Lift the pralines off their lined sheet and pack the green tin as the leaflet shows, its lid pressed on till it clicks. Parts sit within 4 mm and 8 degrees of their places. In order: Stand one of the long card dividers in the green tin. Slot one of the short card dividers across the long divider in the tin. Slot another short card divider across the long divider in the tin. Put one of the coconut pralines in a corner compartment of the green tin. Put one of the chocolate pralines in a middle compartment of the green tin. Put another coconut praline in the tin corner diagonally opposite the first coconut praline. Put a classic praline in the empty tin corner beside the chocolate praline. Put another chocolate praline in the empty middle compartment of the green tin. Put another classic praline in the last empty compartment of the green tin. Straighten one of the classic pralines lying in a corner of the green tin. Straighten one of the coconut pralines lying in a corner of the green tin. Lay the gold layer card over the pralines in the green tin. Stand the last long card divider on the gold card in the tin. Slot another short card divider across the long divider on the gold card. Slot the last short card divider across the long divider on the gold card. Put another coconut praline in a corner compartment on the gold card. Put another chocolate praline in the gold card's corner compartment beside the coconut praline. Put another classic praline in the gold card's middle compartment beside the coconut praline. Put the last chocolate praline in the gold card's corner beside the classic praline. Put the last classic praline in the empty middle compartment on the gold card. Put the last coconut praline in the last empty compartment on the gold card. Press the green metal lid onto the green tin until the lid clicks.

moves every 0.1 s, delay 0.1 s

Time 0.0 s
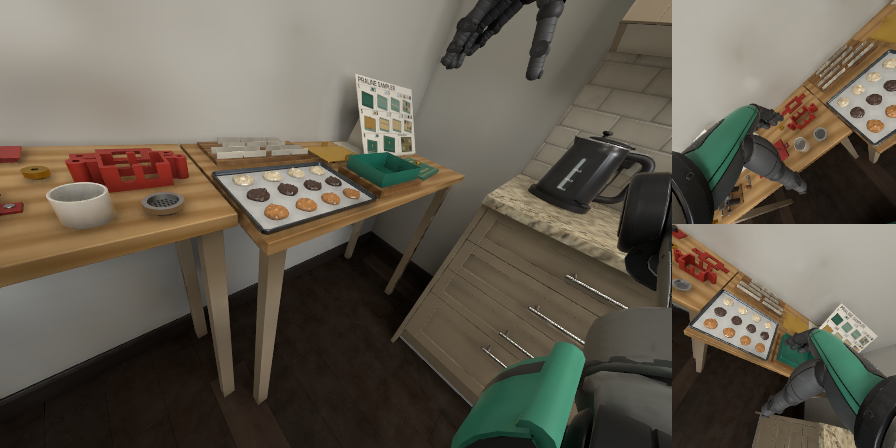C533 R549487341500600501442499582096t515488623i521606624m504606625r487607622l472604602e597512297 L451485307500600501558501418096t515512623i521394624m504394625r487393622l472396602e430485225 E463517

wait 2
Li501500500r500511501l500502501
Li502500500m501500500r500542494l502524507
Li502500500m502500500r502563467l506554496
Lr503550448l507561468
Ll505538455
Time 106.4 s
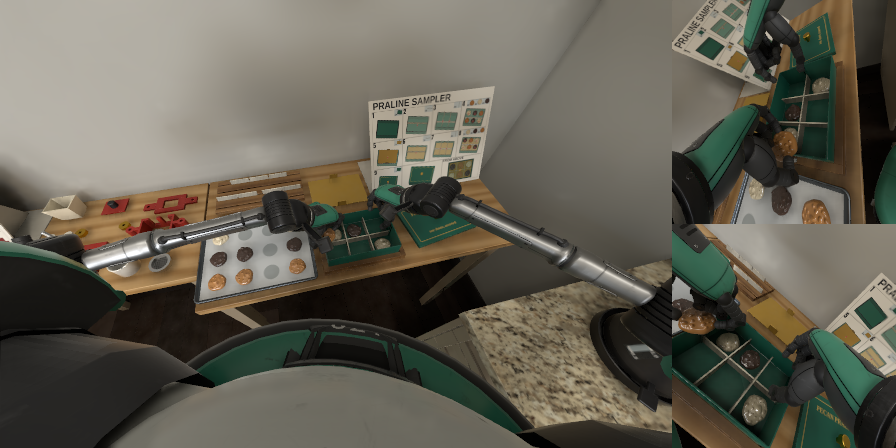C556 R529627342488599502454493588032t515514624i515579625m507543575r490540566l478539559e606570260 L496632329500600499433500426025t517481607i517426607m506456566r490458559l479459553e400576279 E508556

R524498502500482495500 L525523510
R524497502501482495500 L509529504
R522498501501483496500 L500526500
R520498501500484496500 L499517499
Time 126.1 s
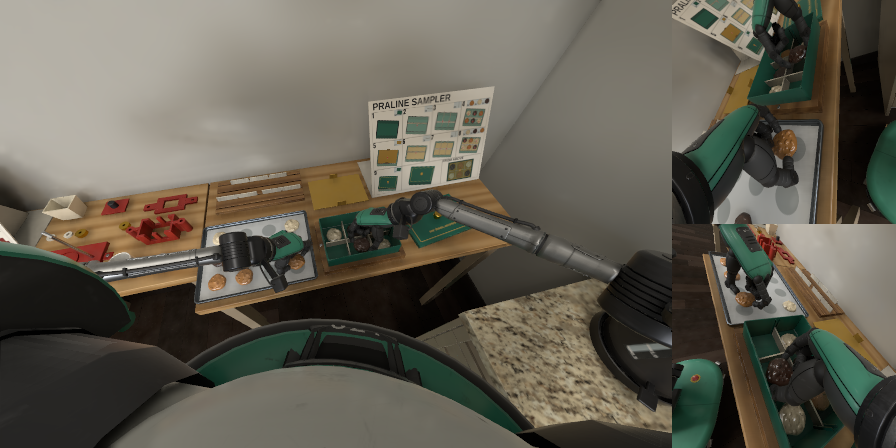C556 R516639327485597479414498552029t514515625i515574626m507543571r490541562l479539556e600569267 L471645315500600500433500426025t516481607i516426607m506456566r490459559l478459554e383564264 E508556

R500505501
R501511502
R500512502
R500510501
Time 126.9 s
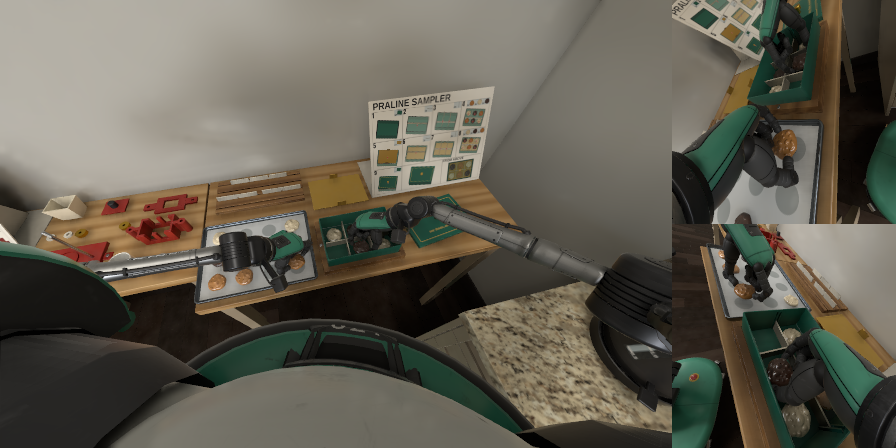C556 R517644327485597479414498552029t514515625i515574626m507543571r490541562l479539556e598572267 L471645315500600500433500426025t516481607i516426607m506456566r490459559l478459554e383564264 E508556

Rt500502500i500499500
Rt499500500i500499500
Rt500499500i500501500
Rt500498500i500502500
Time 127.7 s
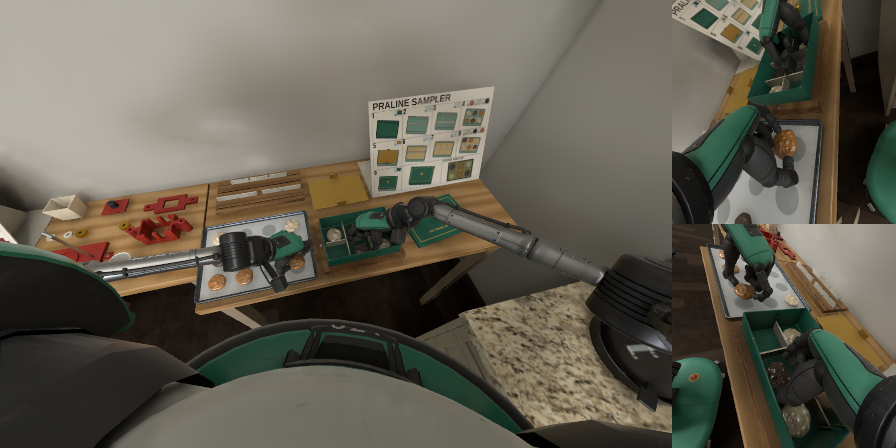C556 R517644327485597479414498552033t514513625i515578626m507543571r490541563l479539557e598572267 L471645315500600500433500426025t516481607i516426607m506456566r490459559l478459554e383564264 E508556

R501494501r500500502 L503495502500499500500
R502486503r500500502l500500501 L509488505500498500500
R503476504502500500500l500500501 L517481509500496500500
R502467503503500498500m500500501 L526476514500495500500
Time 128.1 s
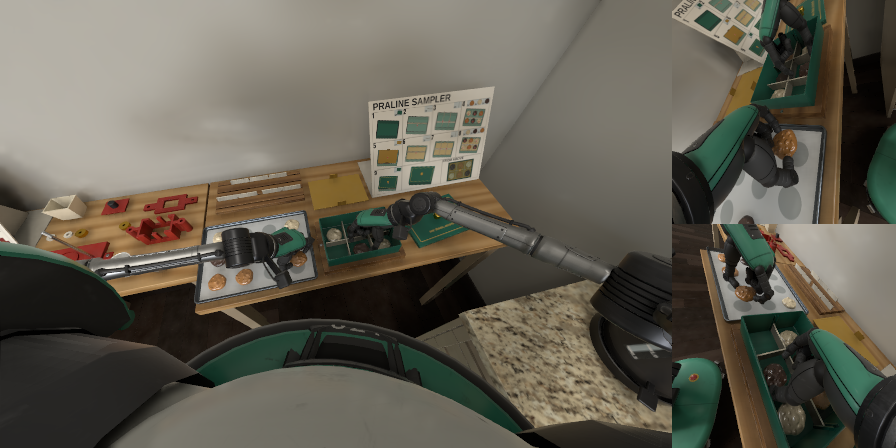C556 R517640328485597479414498552031t515514625i515578626m507543574r490541565l478539559e599571267 L473642317500600500435500424025t516481607i516426607m506456566r490459559l478459554e384565265 E508556

R511468505505501496500 L534476518500494500500
R525476511506501495500 L539481521500493500500
R537486516507501495500t500501500e516484493 L541488522500492500500
R542491518507501495500 L543494523500493500500
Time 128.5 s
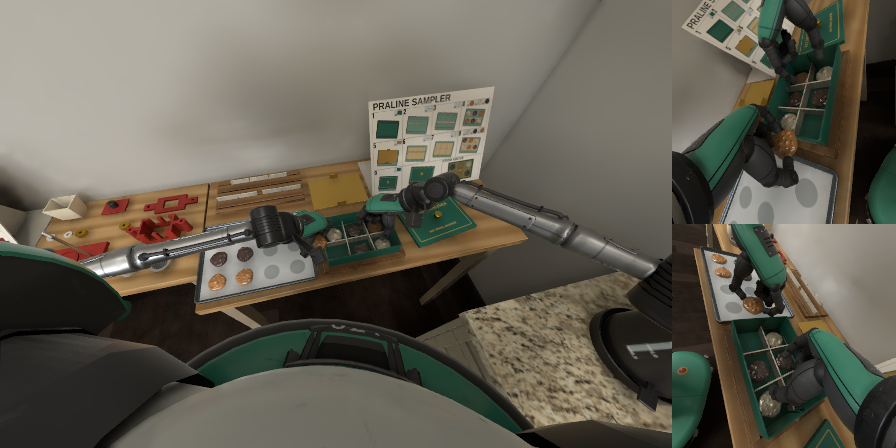C556 R525628332491599488415499553031t515514625i515578626m507543574r490541566l478539559e605564266 L489633325500600500443500418025t516481607i516426607m506456566r490459559l478459554e393573272 E508556

R543494518506500496500 L541503522500494500500e542521521
R541496518506500496500 L536513520501494500500e540518516
R534496515505501496500 L526521514501495500500e530515508
R525496511504501497500 L512526506
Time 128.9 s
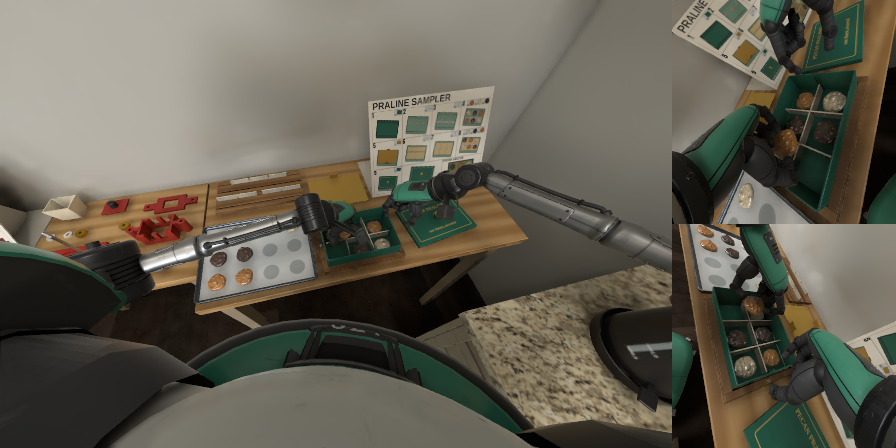C556 R543626340497600497415499553031t515515625i515578626m507543574r490541566l478539559e610559262 L505635334500600499451499413025t516481607i516426607m506456566r490459559l478459554e411583280 E508556

R515497507503500498500 L502525500
L498519498t499497499r500499499l501500499
L498511499
L499505500
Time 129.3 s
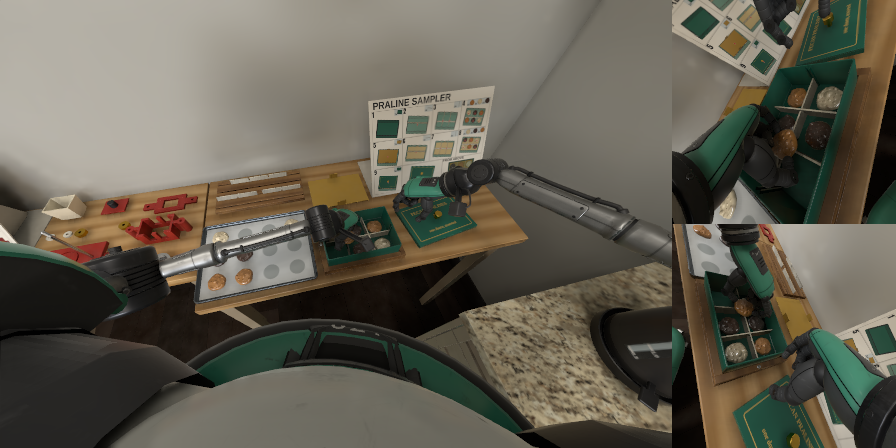C556 R549625343499600501416499554031t515515625i515578626m507543574r490541566l478539559e612558261 L507644334500600500452500412025t516481607i516426607m506456566r490459559l479459554e416586280 E508556

hold
hold
hold
hold
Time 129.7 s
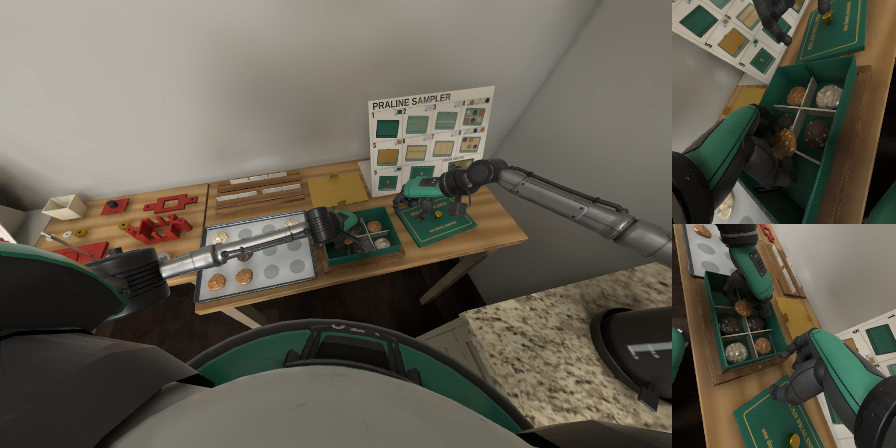C556 R549625343500600501416499554031t515515625i515578626m507543574r490541566l478539559e612558261 L507645334500600500452500412025t516481607i516426607m506456566r490458559l479459553e416587279 E508556

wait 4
Rt500497500i500503500 Lt500498500i500502500
Rt500495500i500505500 Lt500499500i500501500
Lt500501500i500499500
Lt499502500i500498500
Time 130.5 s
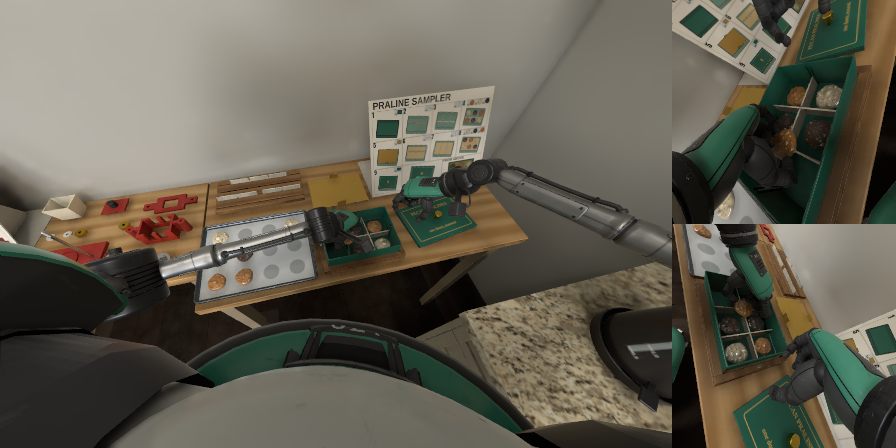C556 R549625343500600501416499554034t515513625i515581626m507543574r490541566l478539559e612558261 L507645334500600500452500412025t516481607i516426607m506456566r490458559l479459553e416587279 E508556

Li500498500
Lt500503501i500497500
L500500500t500505504i499495504m500500502r500500502l500500501
Lm500500505r500502503l500501504
Lt500503503m500500506r500502504
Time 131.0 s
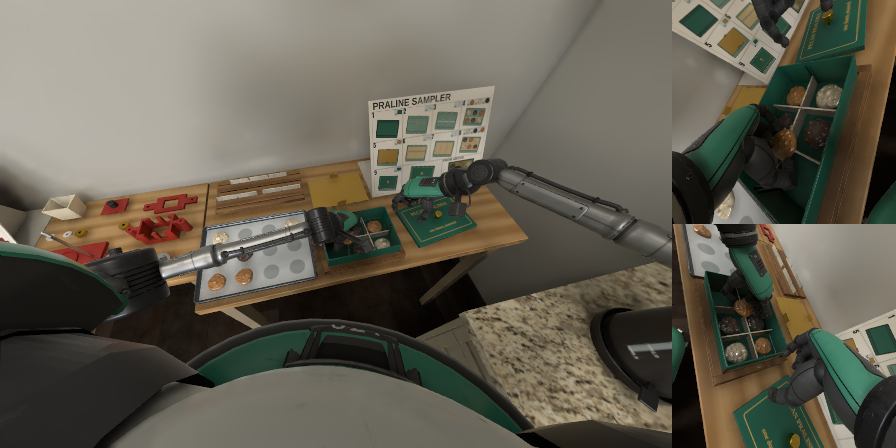C556 R549625343500600501416499554038t514511625i515583626m507543574r490541566l478539559e612558261 L507645334500600500452500412032t515486609i516420610m506456567r490458560l479459554e416587279 E508556

Li500499501m500500505r500502503l500501504
Lr500500502
Lm500500502r500500502
R498500499499500500500 L500497500r500500502l501500501
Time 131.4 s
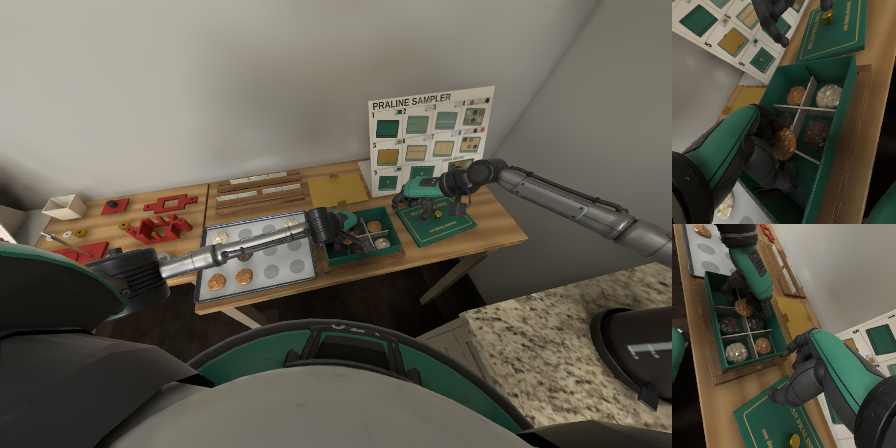C556 R549625343500600501416499554038t514511625i515583626m507543574r490541566l478539559e612558261 L507645334500600500452500412035t515488611i515418612m506457573r490460564l478461558e416587279 E508556

R488502497497501502500 L500487500r500500502
R476504496494501504500 L497475501
R463507493491500506500 L487467503500497500500r500499501l500500501
R454509491489500508500 L475466505500494500500
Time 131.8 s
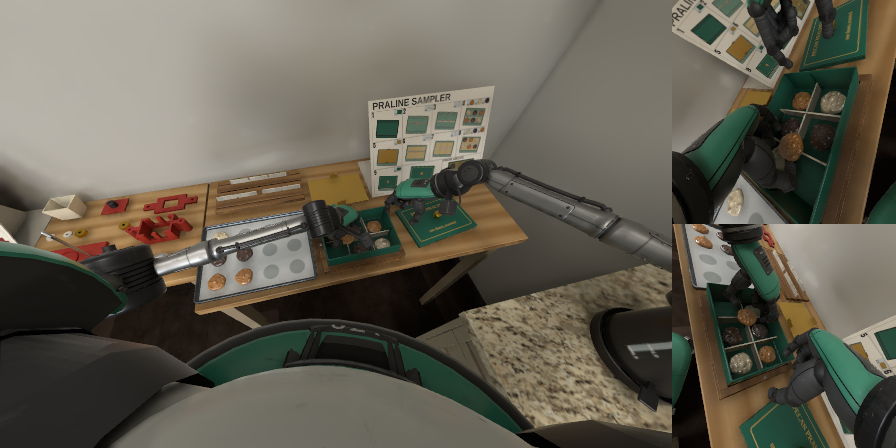C556 R541626341495600494416499554038t514510625i515583626m507543574r490541566l478539559e609559263 L506638335500600500452500412035t515488611i515418612m506457574r490460566l479461559e414586280 E508556

R451509490488500508500e478512518 L461475508500491500500
R454508491489500507500e477510517 L452485510499489501500
R464506493491501506500e481509512 L448490511499488501500
R475505495494501505500 L448491512500487500500
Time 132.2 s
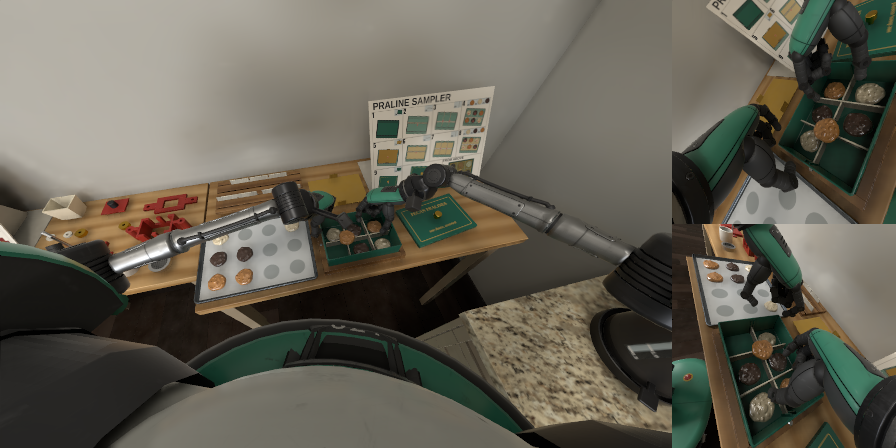C556 R521630336484596477416499554038t515510625i515583626m507543574r490541566l478539559e600565270 L488628338500600500465500406035t515488611i515418612m506457574r490460566l479461560e404580278 E508556

R489503497 L449491511500487500500
R497500499 L449490511500487501500e473476489
R501500500500500500500 L451491511500488501500e475474490
L454492510499489500500
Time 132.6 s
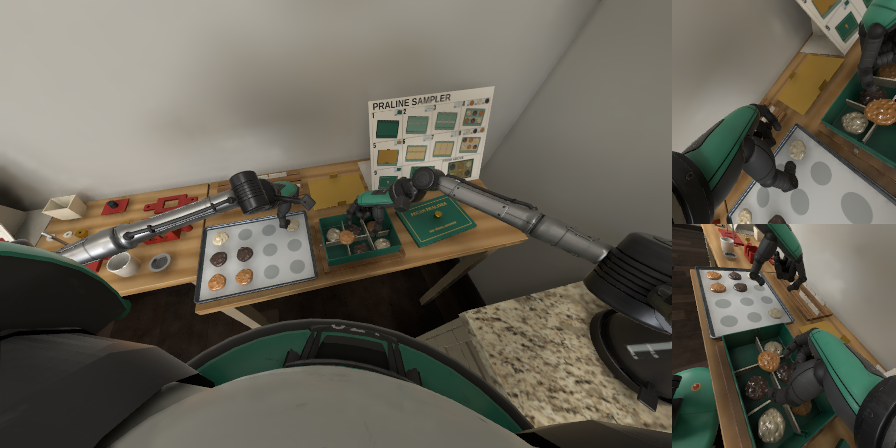C556 R516631336481595474417499555038t515510625i515583626m507543574r490541566l478539559e597567272 L466624343500600501484501401035t515488611i515418612m506457574r490460566l479461560e391570272 E508556

L464493508499491500500
L475495505500494501500
L488498503
L497499501
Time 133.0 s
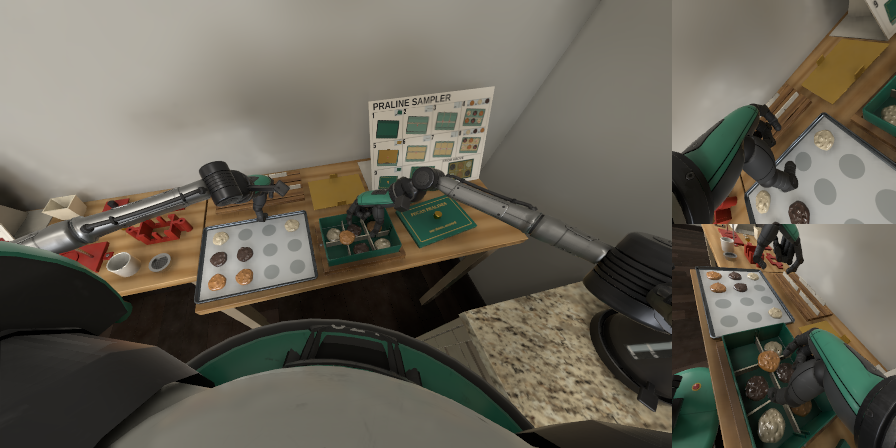C556 R516631336481595474416499555038t515510625i515583626m507543574r490541566l478539559e597567272 L452622346500600500496500400035t515488611i515418612m506457574r490460566l479461560e384562268 E508556

L500500500500500500500
R500499500
L500500500
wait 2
R491506501
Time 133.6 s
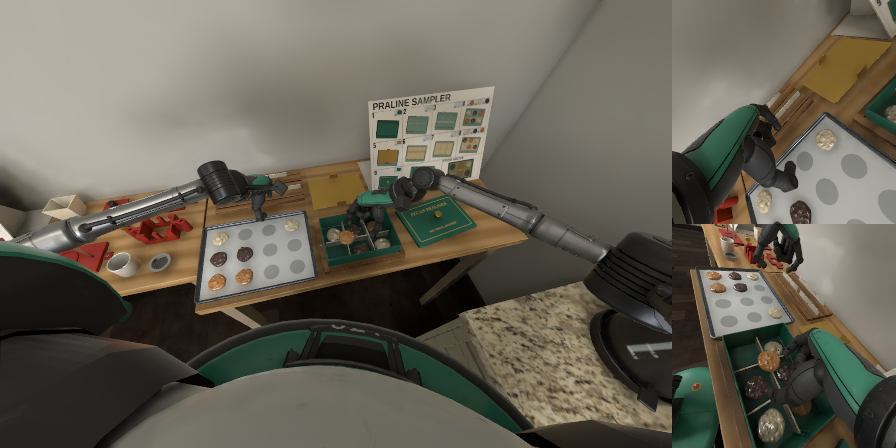C556 R516631336481595474416499555038t515510625i515583626m507543574r490541566l478539559e597567272 L451622347500600500496500400035t515488611i515418612m506457574r490460566l479461560e384562268 E508556

R481512501
R477516500
R480518500
R486518498
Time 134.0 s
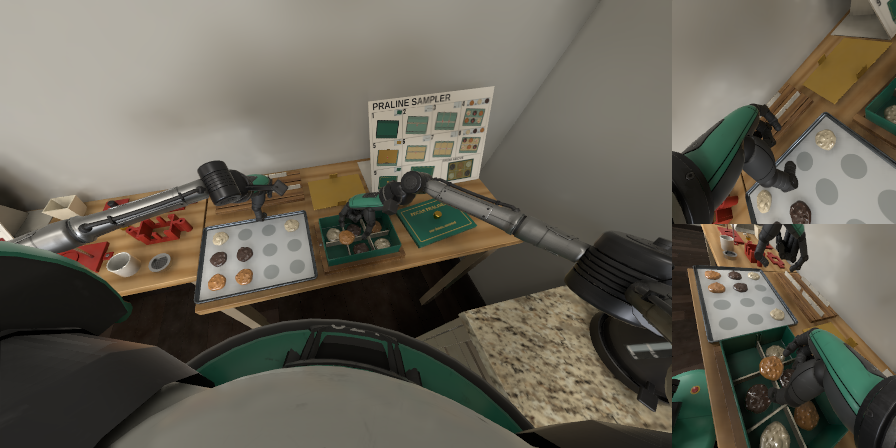C556 R510636336481595473416499555038t515510625i515583626m507543574r490541566l478539559e592570274 L451622347500600500496500400035t515488611i515418612m506457574r490460566l479461560e383562268 E508556

R493516496
R498510497
hold
R500499500
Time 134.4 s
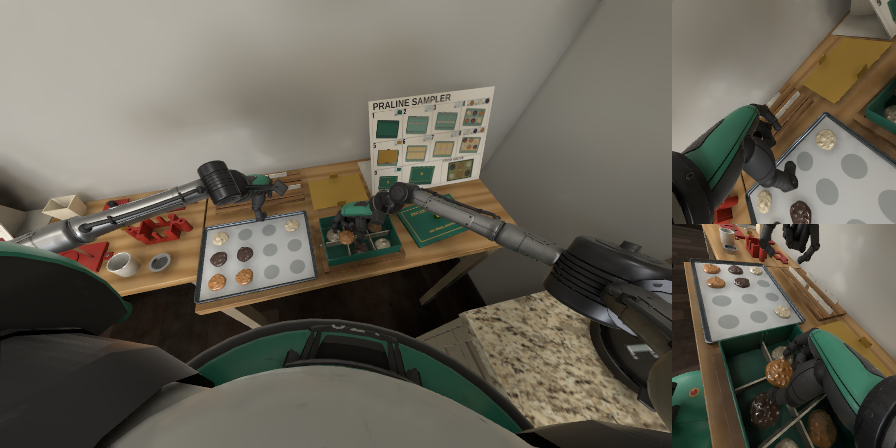C556 R506642335481595473416499555038t515510625i515583626m507543574r490541566l478539559e588573275 L451622347500600500496500400035t515488611i515418612m506457574r490460566l479461560e384562268 E508556

hold
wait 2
Rt500506500i500495500
Rt500511500i500490500
Rt500504500i500498500m500500499
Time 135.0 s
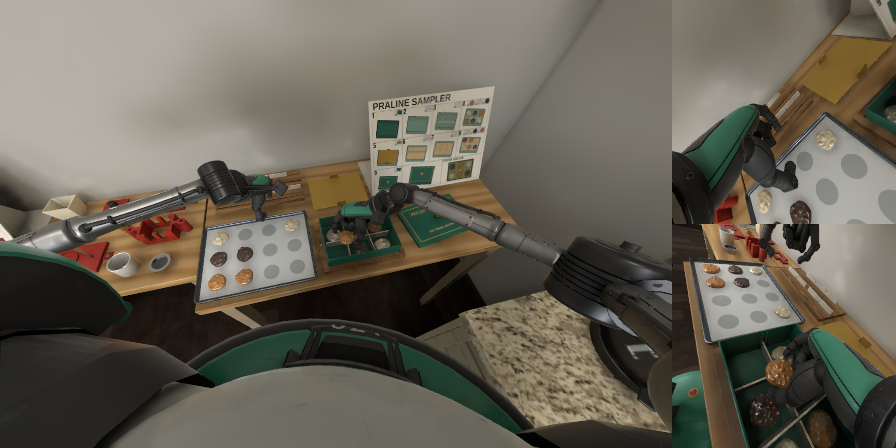C556 R506642335481595474416499555036t515511625i515582626m507543574r490541566l478539559e588573275 L451622347500600500496500400035t515488611i515418612m506457574r490460566l479461560e384562268 E508556

Rt501504499i501497499m500500498r500500498l501500499
Rt501504499i501496499m500500497l501500498
Ri500496500r500500498
R499496499i500497500m500500498r500500498
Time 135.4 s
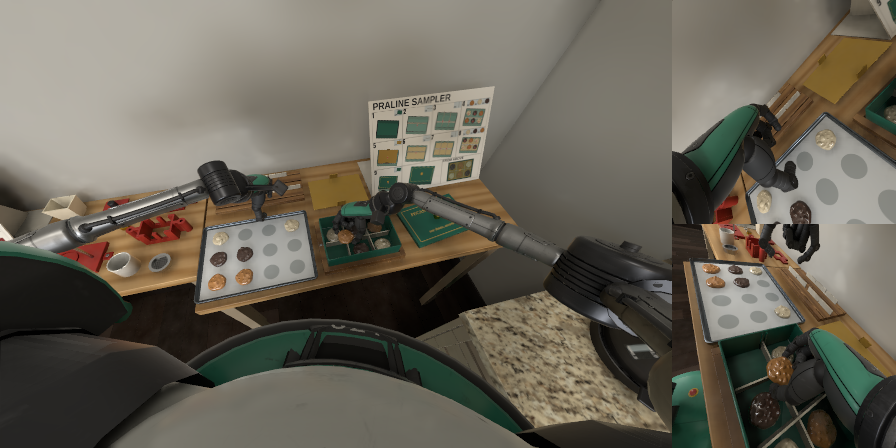C556 R506642335481595474416499555028t515517624i515577625m507543572r490541564l479539558e588573275 L451622347500600500496500400035t515488611i515418612m506457574r490460566l479461560e384562268 E508556

R498489496500499501500t500503500l500500499
R494488489
R489494478e510496496
R486500473
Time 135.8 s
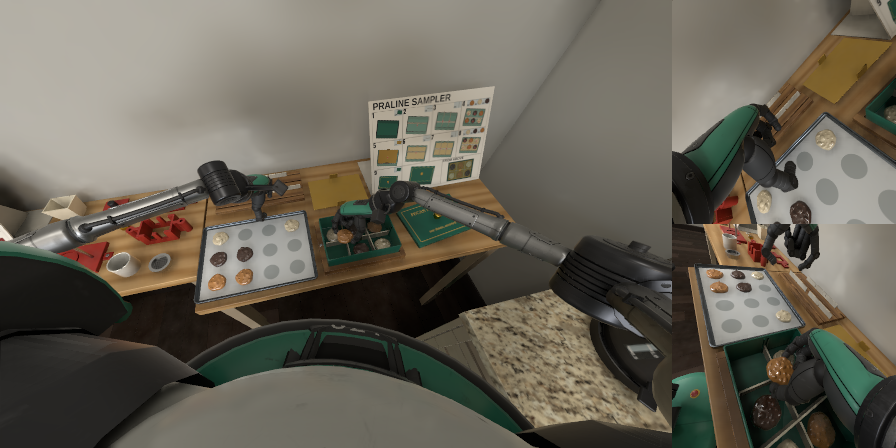C556 R505639333481594474416498554027t515518624i515577625m507543571r490541563l479539557e590572274 L451622347500600500496500400035t515488611i515418612m506457574r490460566l479461560e384562268 E508556

R488501476
R492500483
R496500493
hold
